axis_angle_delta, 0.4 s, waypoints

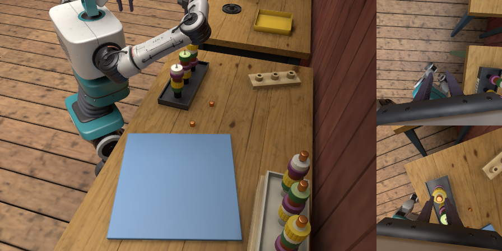R 448 -123 210, 0 0 -100, 23 -97 0, 34. L 283 193 239, 1 0 -100, 79 -62 1, 40. Base. Camera -195 -1095 870, 37 57 -73, 84 -54 0

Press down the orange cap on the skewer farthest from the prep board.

right position: 0.0 0.0 0.5; rotation: 0.96 -0.21 0.17 0.3; gripper: 0.0
left position: 0.0 0.1 0.0; rotation: 0.74 0.64 -0.21 0.1
base: 0.0 0.0 0.0
